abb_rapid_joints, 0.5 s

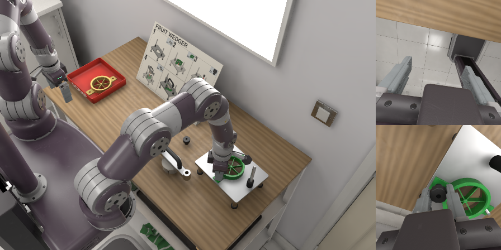R joints 4 58 20 85 0 18 -131, 472 -220 1015, 0 0 -100, 81 59 0, 30. L joints 50 6 46 112 0 16 -49, 239 398 1155, 0 1 -100, 0 -100 -1, 94. Torso joints 977. Base. Camera -87 -612 2129, 44 44 -78, 71 -70 0
T_ROB_R: MoveAbsJ [4.4,57.6,19.7,85.0,0.2,17.6,-130.5], vmax, fine, tool0;
T_ROB_R: g_MoveTo 30.4;
T_ROB_L: MoveAbsJ [49.6,6.1,45.7,112.0,-0.3,15.6,-49.3], vmax, fine, tool0;
T_ROB_L: g_MoveTo 94.0;
Set_torso [977.3];
Set_base [0.0,0.0,0.0];

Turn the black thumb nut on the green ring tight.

T_ROB_R: MoveAbsJ [4.4,57.3,20.0,85.1,1.1,17.2,-98.1], vmax, fine, tool0;
T_ROB_R: g_MoveTo 0.0;
Set_base [0.1,0.0,0.0];
